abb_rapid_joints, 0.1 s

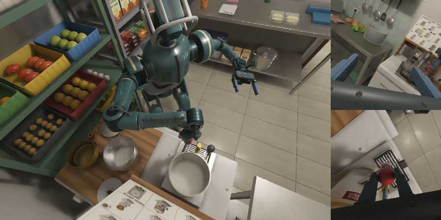R joints 104 34 -94 95 103 -94 45, 464 -132 180, -3 0 -100, -28 96 1, 34. L joints -42 54 37 139 -88 19 -12, 402 286 208, 86 -51 -7, -48 -84 25, 110. Torso joints 379. Base. Camera 661 -325 863, -49 21 -84, 48 88 -6
T_ROB_R: MoveAbsJ [103.8,33.7,-93.7,95.3,103.3,-93.9,45.5], vmax, fine, tool0;
T_ROB_R: g_MoveTo 34.3;
T_ROB_L: MoveAbsJ [-42.0,53.5,37.4,138.7,-87.9,18.8,-12.2], vmax, fine, tool0;
T_ROB_L: g_MoveTo 110.0;
Set_torso [379.5];
Set_base [0.0,0.0,0.0];

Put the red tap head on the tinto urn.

T_ROB_R: MoveAbsJ [105.3,33.2,-95.6,94.9,103.9,-92.1,73.7], vmax, fine, tool0;
T_ROB_R: g_MoveTo 22.1;
T_ROB_L: MoveAbsJ [-41.9,53.6,37.3,138.5,-87.6,18.8,-12.3], vmax, fine, tool0;
Set_base [0.1,0.0,0.0];
